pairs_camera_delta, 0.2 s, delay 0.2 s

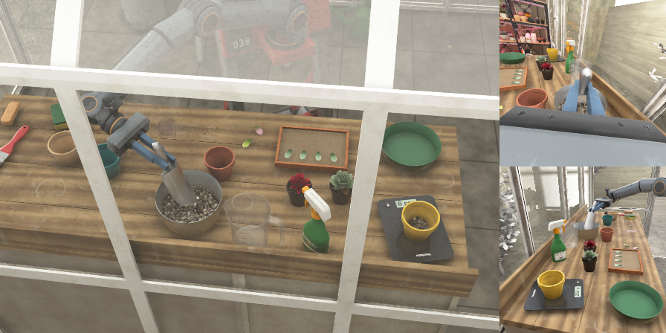R -226 -12 1765, 80 56 -21, -58 64 -50, 17. Camera 1522, -4 -64 -77

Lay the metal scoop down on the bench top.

position x=+31 y=-21 z=-22 rotation rx=+3.0 ry=-14.0 rz=+16.1 grip=-17
